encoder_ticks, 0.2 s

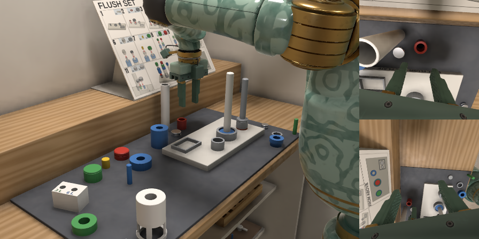R joints 123 21 -114 70 151 -105 138, 560 -147 298, 0 0 -100, -88 -47 0, 68. L joints 104 16 -115 79 126 -82 84, 528 82 106, -1 0 -100, 2 -100 0, 42. Torso joints 354. Base. Camera -264 810 483, 70 -61 -38, -66 -75 1
3451,2282,749,2845,3771,855,3619,68,3226,2227,741,2943,3481,1114,2999,42,354,0,0,2048

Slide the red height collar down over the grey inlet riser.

3451,2282,749,2845,3772,855,3619,68,3223,2213,722,2916,3484,1132,3090,42,354,0,0,2048
